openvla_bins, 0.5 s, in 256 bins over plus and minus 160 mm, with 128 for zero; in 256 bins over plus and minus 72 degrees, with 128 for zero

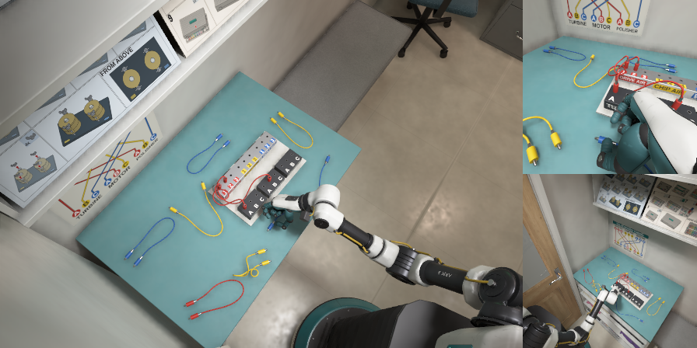R 38 163 1271, -36 72 59, -80 -57 21, 14, tips 17 27 107, 17 67 108, 7 43 74, -10 40 66, -21 39 60. Base. Camera 1272, 5 -41 -91

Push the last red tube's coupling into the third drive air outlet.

133 114 105 129 131 135 37 128 128 128 128 128 128 128 128 128 128 128 128 128 128 128 128 128 128
